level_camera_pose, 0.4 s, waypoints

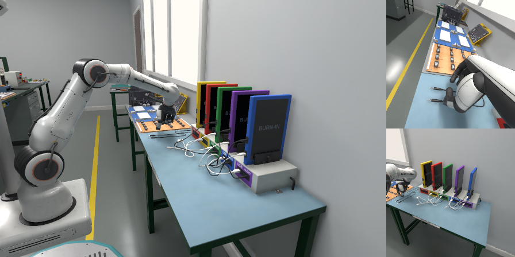R -202 407 1249, -26 97 0, -2 0 100, 7, tips 25 46 155, 25 87 157, 9 62 105, -14 57 94, -30 55 85. Base. Camera 452, 1 30 95, 100 -2 0
R449602562474597500498500600007t500500500i500500500m500500500r500500500l500500500 B500500500

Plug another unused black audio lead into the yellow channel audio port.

R446607562474597500498500600007l501500500
